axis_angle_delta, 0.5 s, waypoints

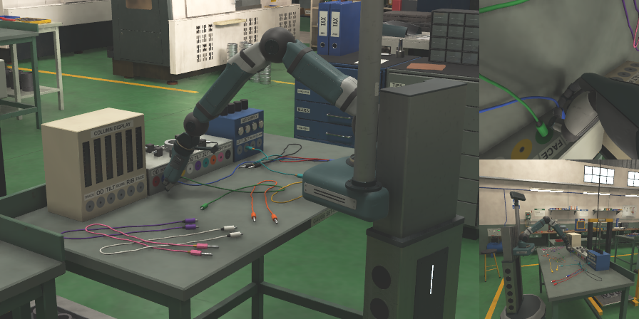R 654 247 32, 71 -31 -63, -20 77 -60, 0, tips 18 36 105, 19 55 107, 7 44 66. Base. Camera -1196 1536 767, 73 -62 -28, -65 -76 0

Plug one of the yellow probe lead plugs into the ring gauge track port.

position: -0.2 0.1 0.0; rotation: -0.09 -0.06 -0.99 0.1; gripper: 1.3; thumb: -0.1 -0.9 0.1; index: -0.2 1.1 0.1; middle: 0.0 0.0 0.9
base: 0.0 0.0 0.0
